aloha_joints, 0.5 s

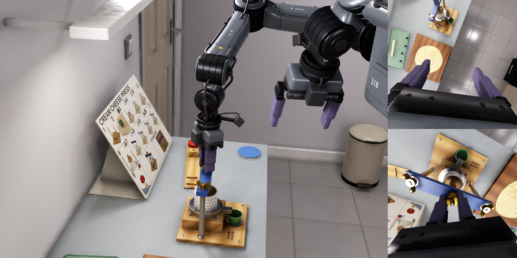R joints 96 32 -114 96 -69 3 138, 494 -178 203, 0 0 -100, -28 96 0, 25. L joints 133 56 -101 125 -73 39 -107, 378 173 504, 1 -35 -94, -99 9 -4, 94. Torso joints 586. Base. Camera 729 1018 907, -14 -89 -44, -99 15 3
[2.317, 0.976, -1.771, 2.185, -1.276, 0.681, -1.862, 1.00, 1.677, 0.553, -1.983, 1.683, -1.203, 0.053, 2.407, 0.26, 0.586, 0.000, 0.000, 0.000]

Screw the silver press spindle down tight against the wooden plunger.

[2.315, 0.977, -1.771, 2.187, -1.275, 0.679, -1.861, 1.00, 1.653, 0.563, -1.953, 1.678, -1.222, 0.033, 2.612, 0.42, 0.587, 0.000, 0.000, 0.000]
